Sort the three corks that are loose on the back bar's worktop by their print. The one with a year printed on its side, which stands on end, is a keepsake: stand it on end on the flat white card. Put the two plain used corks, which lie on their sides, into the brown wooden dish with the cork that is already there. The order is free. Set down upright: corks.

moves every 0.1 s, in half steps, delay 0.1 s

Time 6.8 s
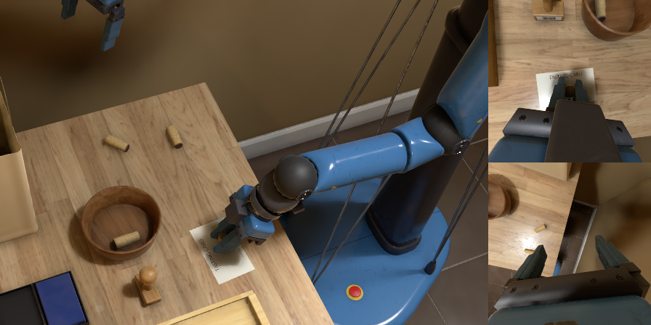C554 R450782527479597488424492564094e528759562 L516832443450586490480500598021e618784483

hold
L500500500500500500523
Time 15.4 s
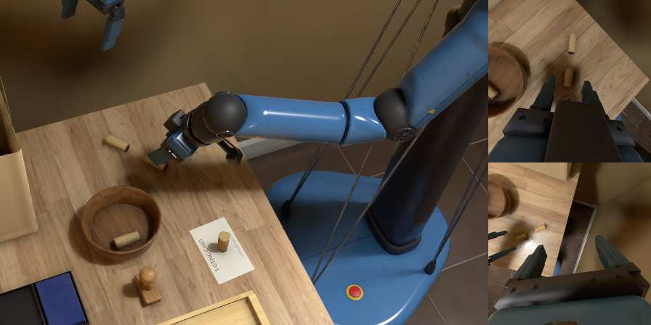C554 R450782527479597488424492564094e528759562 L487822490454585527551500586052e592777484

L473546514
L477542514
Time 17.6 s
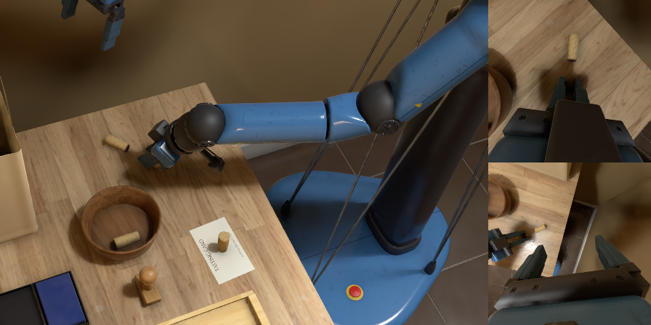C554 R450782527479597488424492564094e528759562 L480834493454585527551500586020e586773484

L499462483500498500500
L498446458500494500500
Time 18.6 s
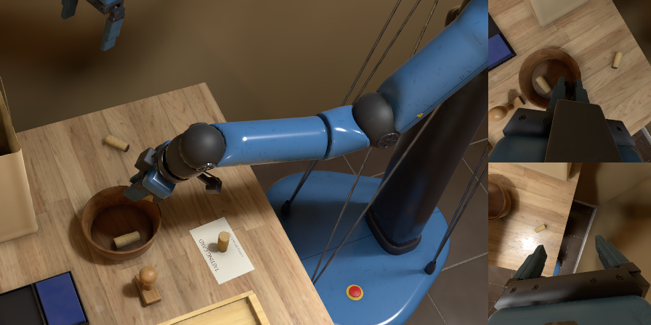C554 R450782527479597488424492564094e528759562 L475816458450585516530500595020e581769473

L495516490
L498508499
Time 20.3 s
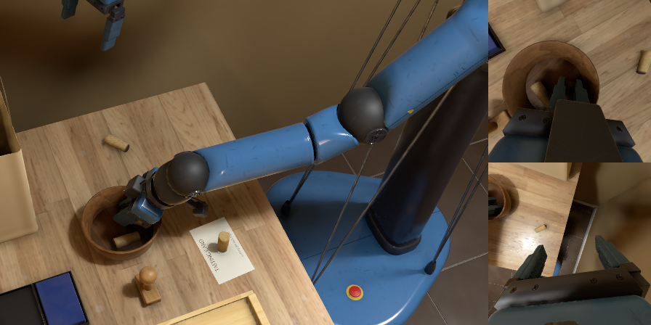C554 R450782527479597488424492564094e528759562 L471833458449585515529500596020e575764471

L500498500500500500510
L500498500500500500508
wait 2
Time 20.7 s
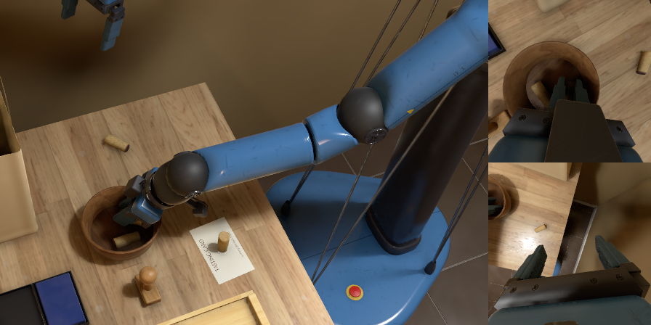C554 R450782527479597488424492564094e528759562 L470832457449585515529500596025e575764471

hold
hold
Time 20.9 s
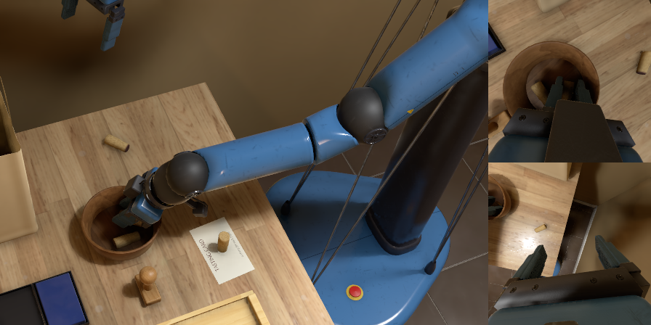C554 R450782527479597488424492564094e528759562 L470832458449585515529500596028e575764471

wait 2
L504480500
L507460507499502502500
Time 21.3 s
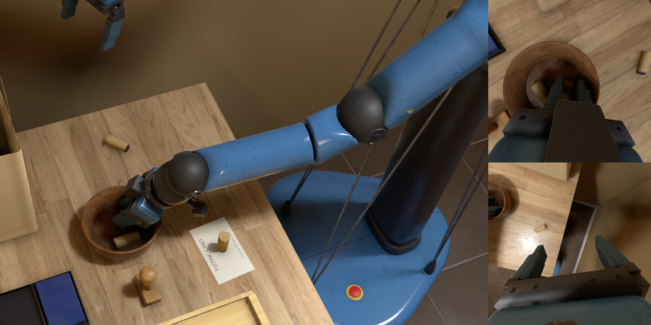C554 R450782527479597488424492564094e528759562 L470832458449585515529500596028e575764471

L508444524501504503500
L510436544502508501500
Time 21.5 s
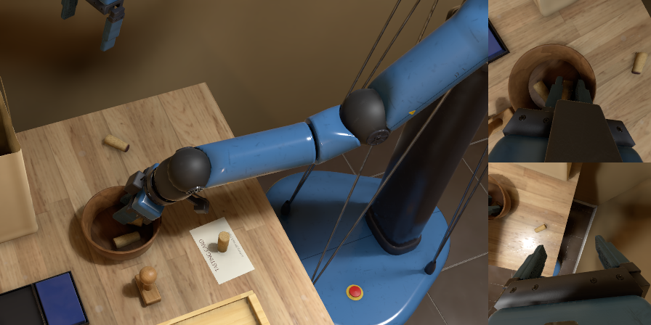C554 R450782527479597488424492564094e528759562 L471828458449585515529500596028e577766472

L506444563502510501500
L501460578501510503500
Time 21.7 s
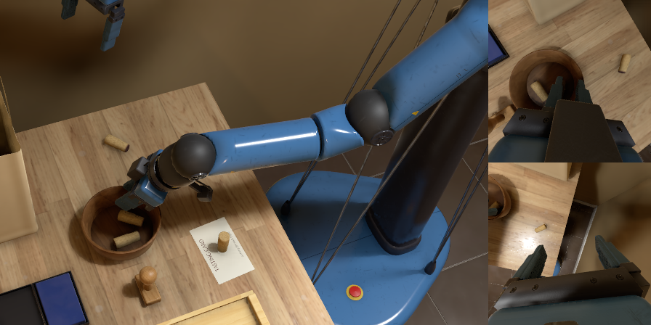C554 R450782527479597488424492564094e528759562 L472819464449584518533500595028e580769476

L497478588501512503500
L493490590502512504500
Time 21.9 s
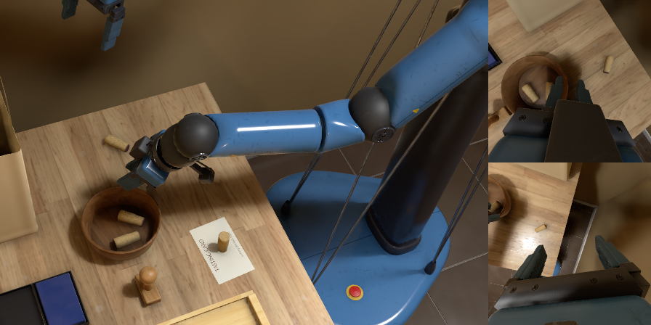C554 R450782527479597488424492564094e528759562 L472816474449584520536500593028e581770479

L491502591503510502500
L491512586502510501500
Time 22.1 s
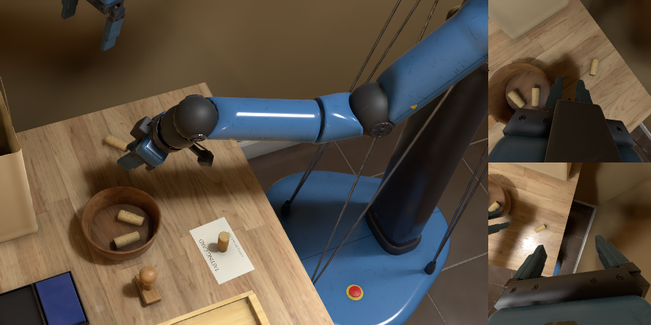C554 R450782527479597488424492564094e528759562 L471815484449583523540500591028e580770482

L491518572501510503500
L490518553501506503500
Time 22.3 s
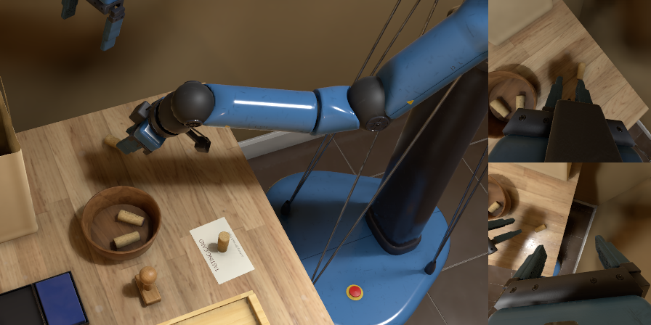C554 R450782527479597488424492564094e528759562 L471817491449583524543500590028e580770484

L492516532502504501500
L493510515
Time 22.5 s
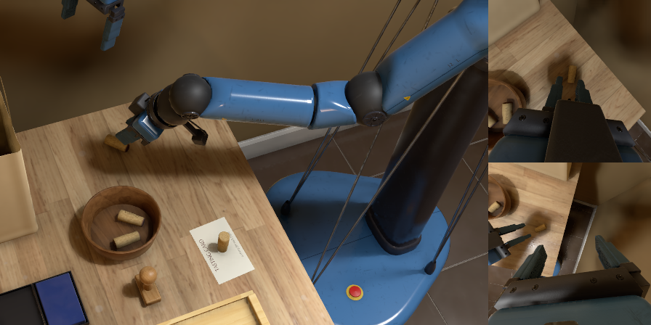C554 R450782527479597488424492564094e528759562 L469819497449582526545500589028e579769486

L498504503
hold
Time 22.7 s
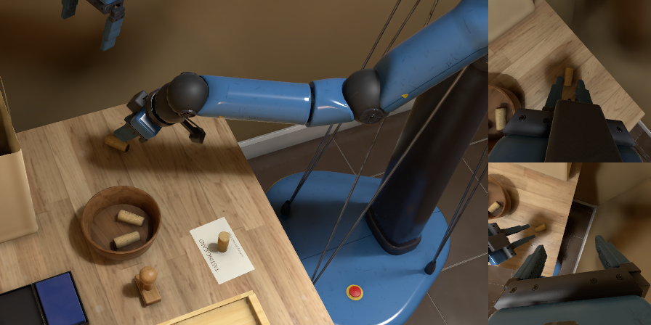C554 R450782527479597488424492564094e528759562 L468820499449582527546500589028e578769486

hold
L502500501
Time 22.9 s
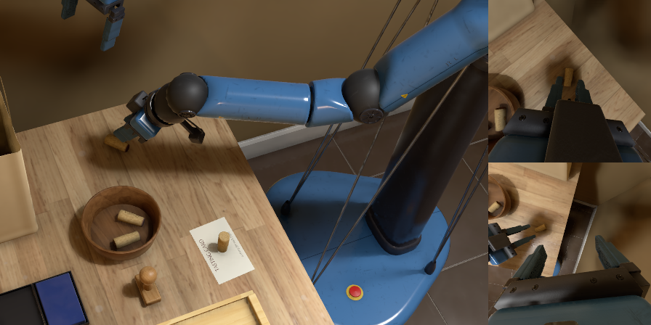C554 R450782527479597488424492564094e528759562 L469820499449582527546500589028e578769486

hold
hold
L491514504500500500524
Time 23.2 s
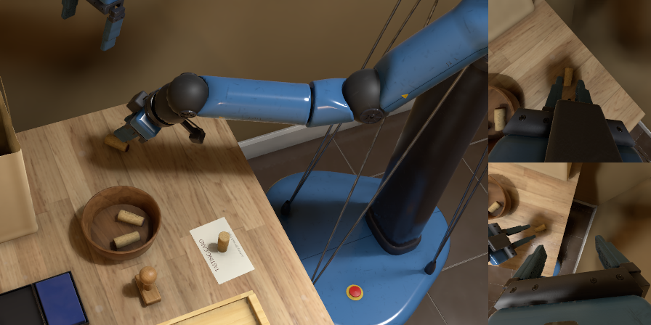C554 R450782527479597488424492564094e528759562 L469820499449582527546500589028e578769486

L480532509500498500500
L474542512
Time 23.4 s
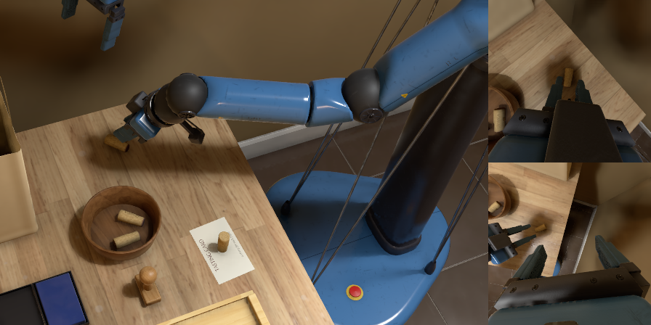C554 R450782527479597488424492564094e528759562 L467823500449582527546500589029e576767487

L473544514499496502500
L475538513
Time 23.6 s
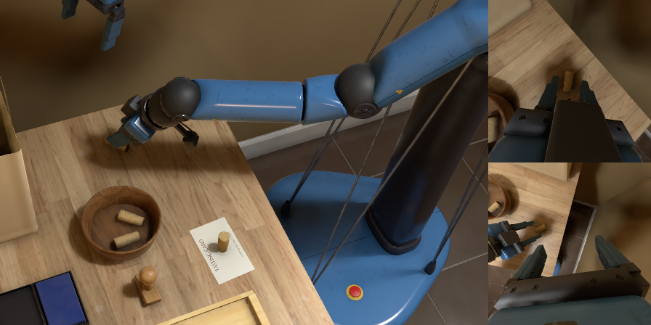C554 R450782527479597488424492564094e528759562 L464828501449582526545500589052e572764488

L481530512
L487518506500500500500
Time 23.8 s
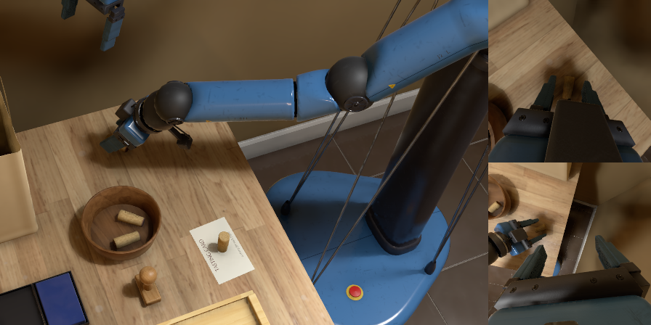C554 R450782527479597488424492564094e528759562 L462831502448582525544500590052e570762488

L493510503
L497504501
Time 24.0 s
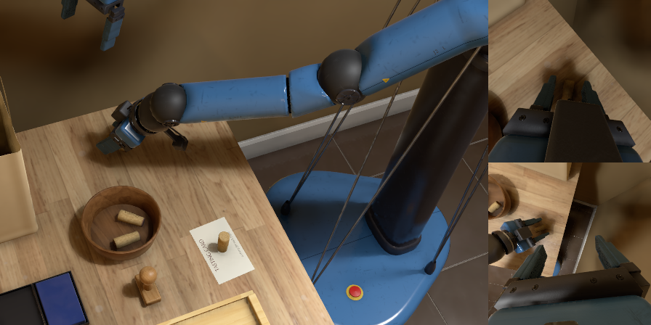C554 R450782527479597488424492564094e528759562 L460834503448582525544500590052e565758488

hold
hold
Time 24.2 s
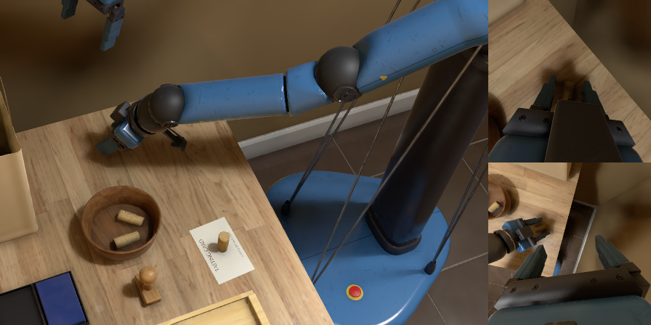C554 R450782527479597488424492564094e528759562 L460834503448582525544500590052e565757488

L502500501500500500460
L502500501500500500460
L500500500500500500460
L501500498
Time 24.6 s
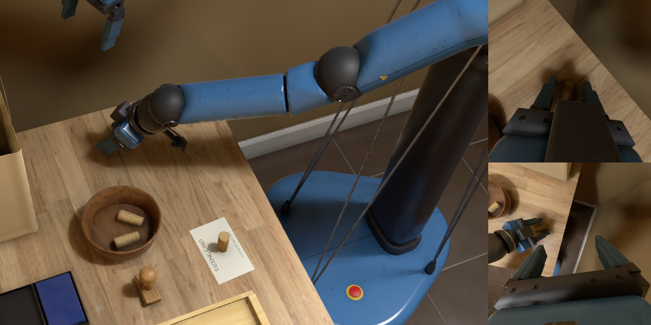C554 R450782527479597488424492564094e528759562 L460834504448582525544500590052e565757488

L501498498500500500460
L500500500500500500466
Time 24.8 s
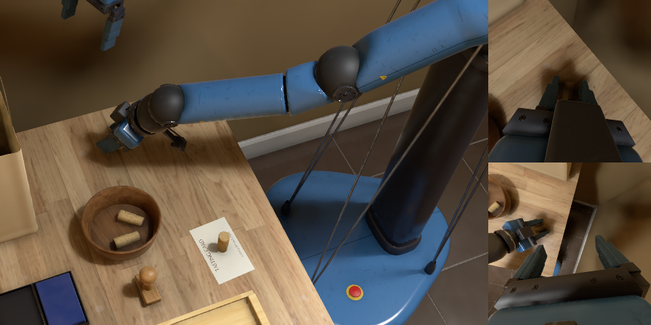C554 R450782527479597488424492564094e528759562 L460834503448582525544500590027e565758488

L500500500
hold
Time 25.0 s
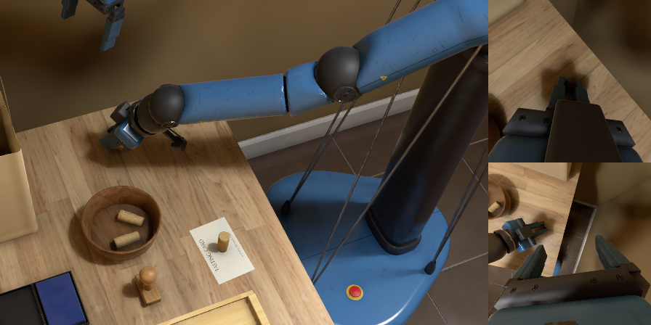C554 R450782527479597488424492564094e528759562 L460834503448582525544500590020e565757488

hold
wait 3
L503482492
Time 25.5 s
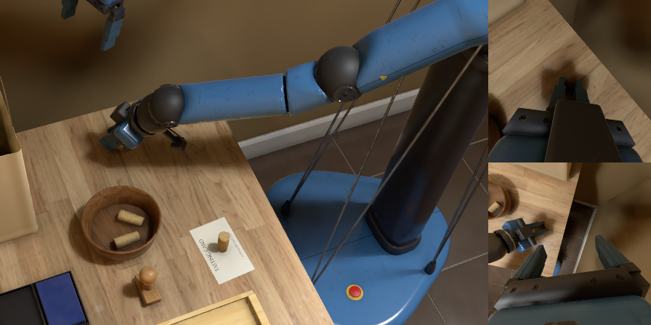C554 R450782527479597488424492564094e528759562 L460834503448582526544500590020e565757488

L504462479
L506450452500494500500
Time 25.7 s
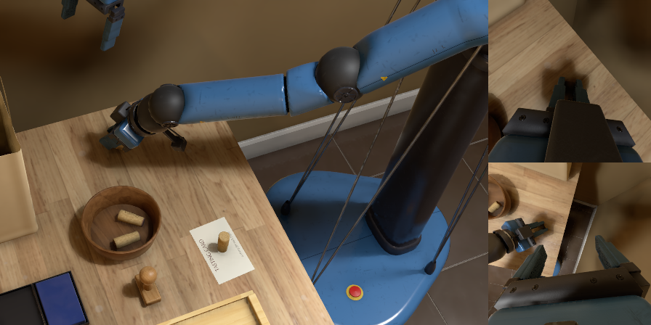C554 R450782527479597488424492564094e528759562 L460833503448582525544500590020e566759488

L511444426500486500500
L513446411500482500500
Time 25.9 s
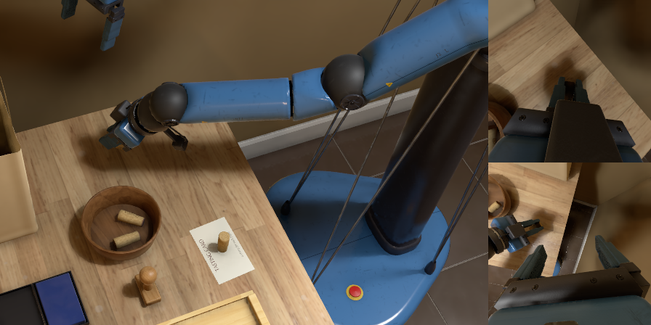C554 R450782527479597488424492564094e528759562 L461826496447582523541500591020e571763485

L513454407500480500500
L511462403500480500500
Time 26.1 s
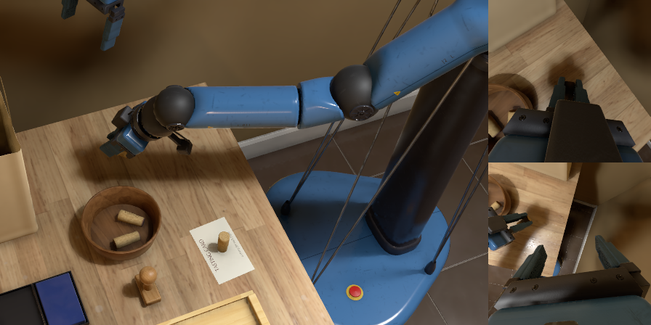C554 R450782527479597488424492564094e528759562 L462821488446582521536500593020e573765483

L510470400500480500500
L510476398500480500500
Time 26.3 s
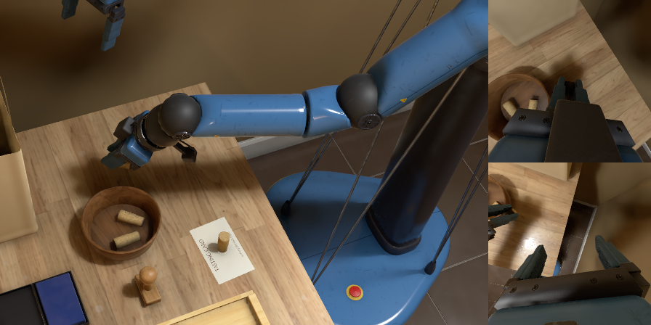C554 R450782527479597488424492564094e528759562 L464817477445582517529500596020e575766480

L508486401500480500500
L504502418500484500500
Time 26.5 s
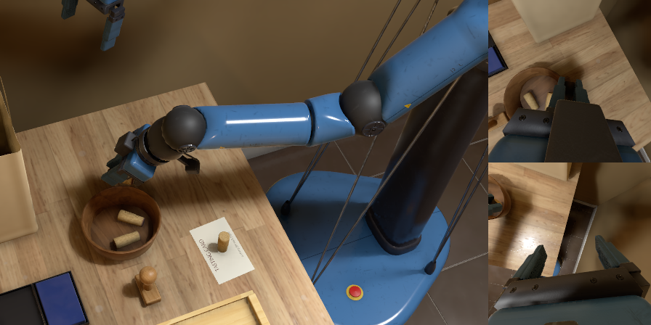C554 R450782527479597488424492564094e528759562 L465814466444582512521500598020e576766476

L500516439498490499500
L498520466498494499500
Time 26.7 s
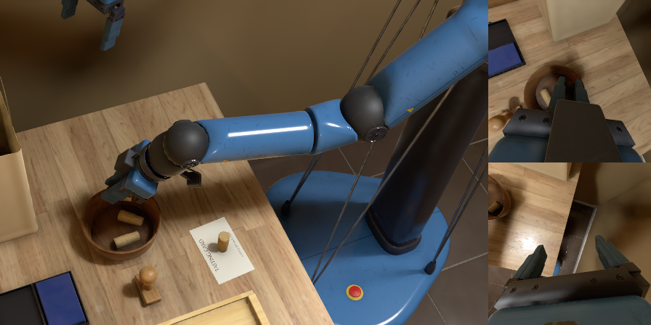C554 R450782527479597488424492564094e528759562 L465815454443582509514500599020e575764472

L496516488500496500500
L498508499
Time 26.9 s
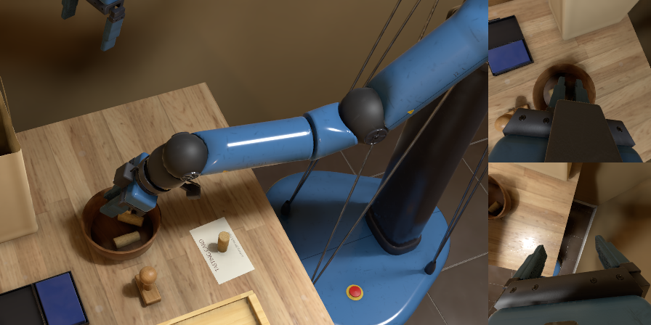C554 R450782527479597488424492564094e528759562 L465817451443582507512500599020e574764471

hold
hold
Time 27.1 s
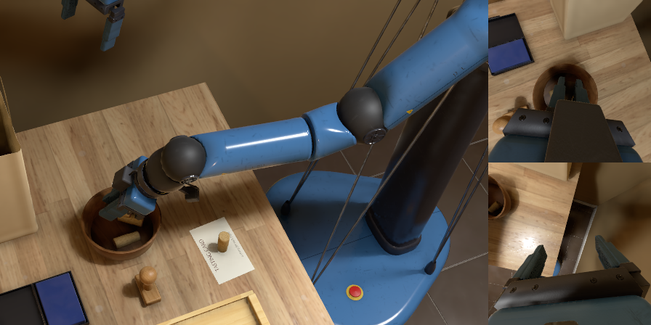C554 R450782527479597488424492564094e528759562 L464818451443582507512500599020e574764471

L502500501
L500502500
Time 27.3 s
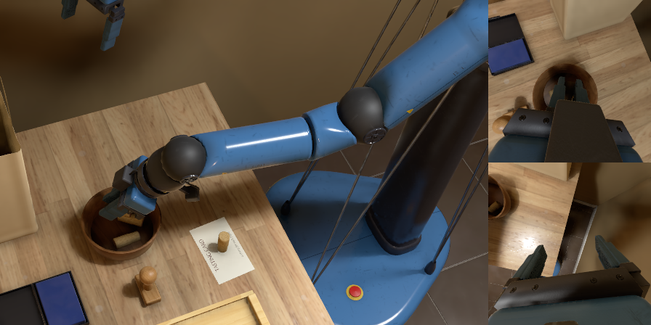C554 R450782527479597488424492564094e528759562 L465818451443582507512500599020e574764471

L494516501
L492532502
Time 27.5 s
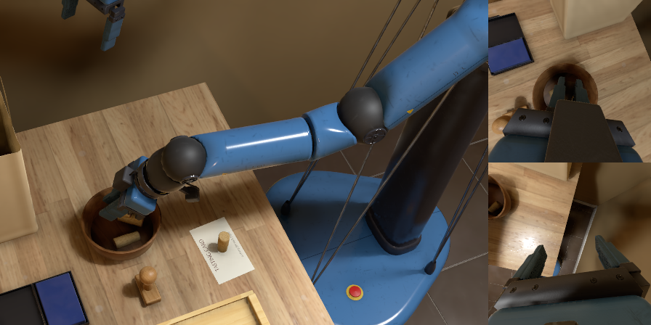C554 R450782527479597488424492564094e528759562 L464820451443582507512500599020e573763471

L489544503
L486548503
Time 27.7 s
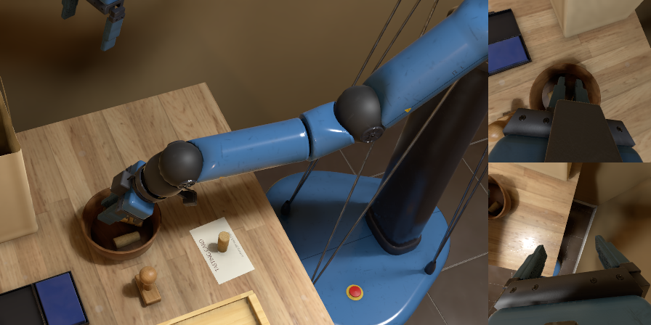C554 R450782527479597488424492564094e528759562 L463825452443582507512500599020e571761470

L490542501
L496530500
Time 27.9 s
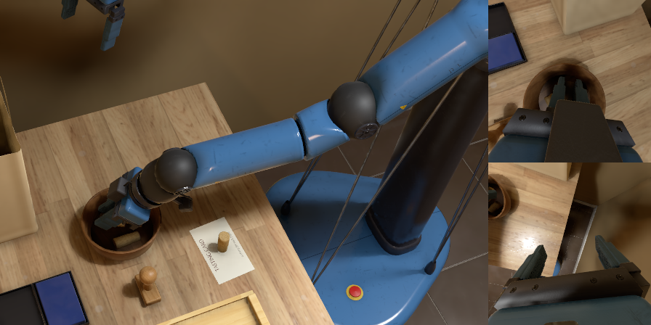C554 R450782527479597488424492564094e528759562 L462829452443582507512500599020e570759470

L500518500
L502510501
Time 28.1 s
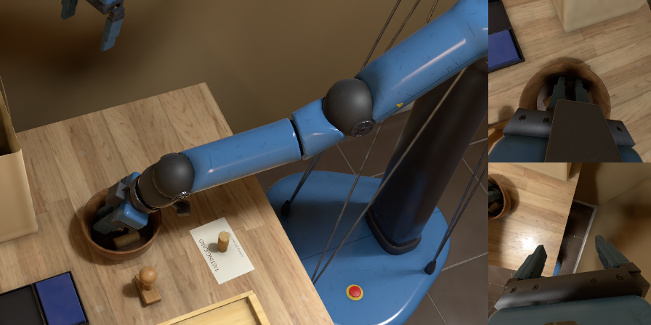C554 R450782527479597488424492564094e528759562 L461832452443582507512500599020e567757469

L500502500
hold
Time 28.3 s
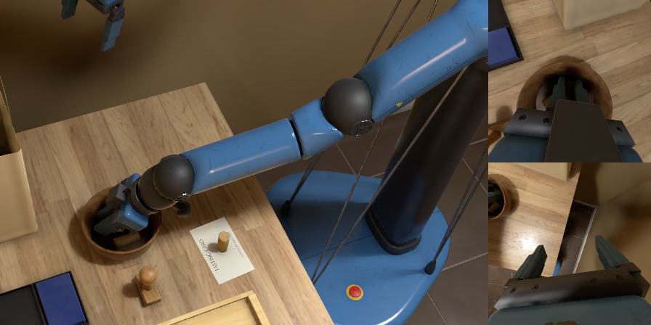C554 R450782527479597488424492564094e528759562 L461833452443582507512500599020e567756469

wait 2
L500500500500500500510
L500500500500500500508
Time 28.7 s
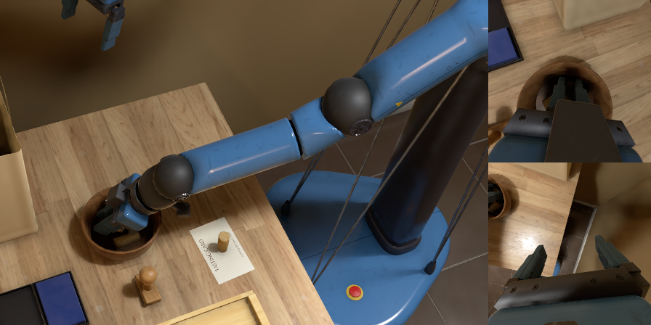C554 R450782527479597488424492564094e528759562 L461833452443582507512500599020e566756469

hold
hold
